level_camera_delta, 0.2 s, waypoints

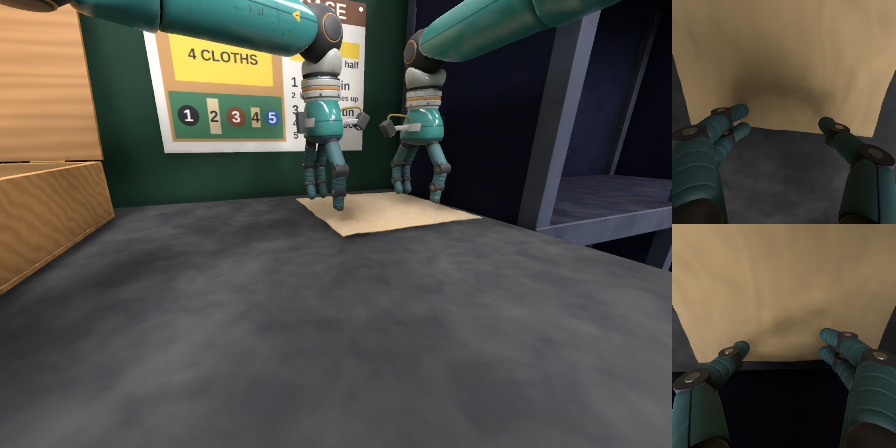R 161 94 533, 4 100 2, -39 -1 92, 78, tips 0 -48 146, 12 47 146, -12 47 147. L -15 90 463, 5 100 3, 40 1 -92, 77, tips 0 48 146, 12 -47 147, -12 -46 147. Base. Head 0 17. Camera 125, 0 29 96, 100 0 0

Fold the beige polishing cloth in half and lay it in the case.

R502507502499499501501t500500500i500500500m500500500 L503507501499499501501t500500500i500500500m500500500 B500500500 E501499
